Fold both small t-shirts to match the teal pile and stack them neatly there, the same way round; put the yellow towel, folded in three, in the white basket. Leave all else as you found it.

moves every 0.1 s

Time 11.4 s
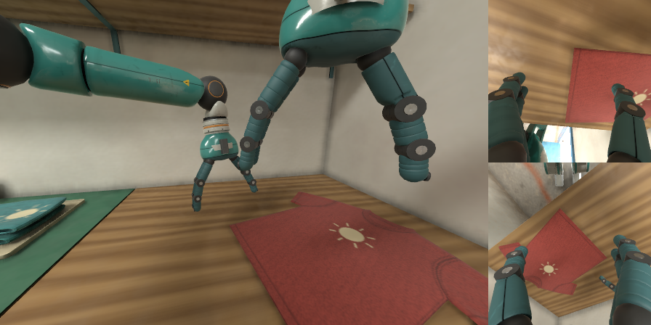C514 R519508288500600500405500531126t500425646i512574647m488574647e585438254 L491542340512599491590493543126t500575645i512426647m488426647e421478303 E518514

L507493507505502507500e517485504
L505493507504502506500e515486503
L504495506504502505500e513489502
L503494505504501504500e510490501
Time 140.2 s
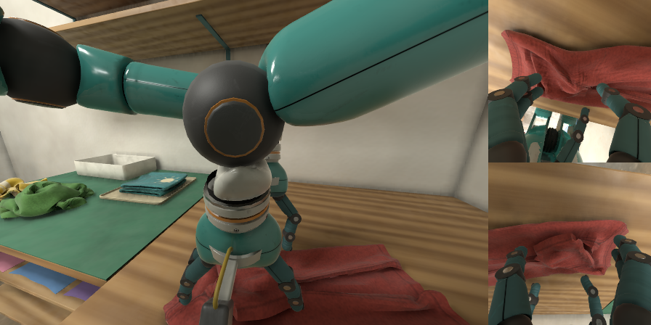C514 R499556292501598521401498512126t500425646i512574646m488574646e566468268 L508552310497598483600504503084t500551645i512450647m488451646e437484305 E518514

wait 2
R501501500 L500501500t500493500i500508500m500509500
R502503500499500501500 L499503499i500512500m500511500
R503505501e501500500 L497505498500499500500m500505500
R503505501498501500500 L496506498t500493500i500505500m500505500
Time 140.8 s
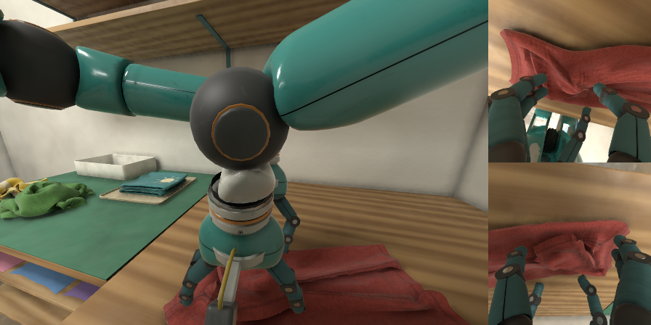C514 R500557292500598520401497512126t500425646i512574646m488574646e567468268 L508554310497598483600504504069t500545645i512460647m488459646e436485305 E518514

R503506501497500500500 L496507498500499500500t500501500
R503508501497500500500 L496509499500498501500t500490499i500510499m500512499
R503509501497500500500 L497510499t500498500i500502500m500501500
R502508501497500500500 L498510499500499500500t500488499i500508499m500507499
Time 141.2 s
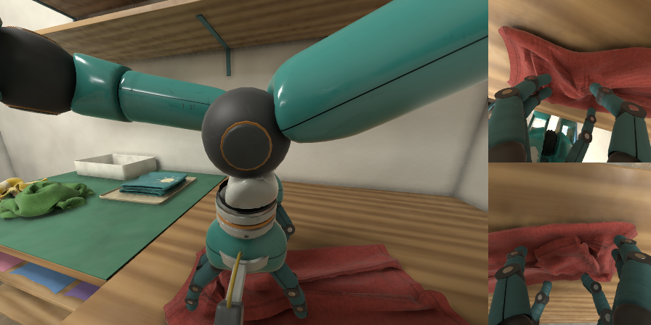C514 R501560293500599516401498513126t500425646i512574646m488574646e567471268 L506557309497598483600504506056t500538645i512466646m488466646e435486304 E518514

R501508501 L499509499500499500500t500501500i500496500m500496500
R500508500 L499509500
R500508499 L500510500t500504501m500496501
R501508500 L500511500
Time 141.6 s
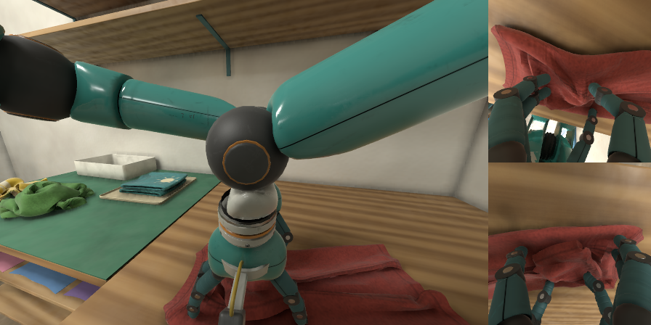C514 R501564293500599514401498513126t500425646i512574646m488574646e567473268 L506561309497598483600504507059t500538645i512463646m488463646e436488304 E518514

R500507500 L500509499
R500506500 L500507500
R500505500 L500505500
R500504500 L500504500
